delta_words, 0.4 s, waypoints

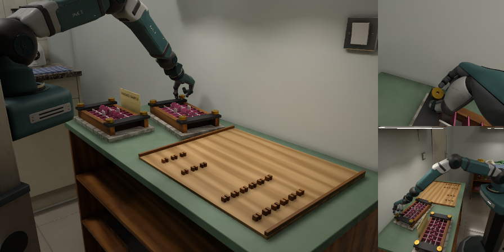R -33 354 1425, -20 90 39, 88 -1 47, 22, tips 15 22 124, 15 73 125, 6 43 74. Base. Camera 1254, 0 33 94, 100 1 0

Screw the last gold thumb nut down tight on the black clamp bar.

R left 2 away 2 tipnear 14 ccw 20 tipright 11 open 1t500499500i500500500m500500500 B500500500
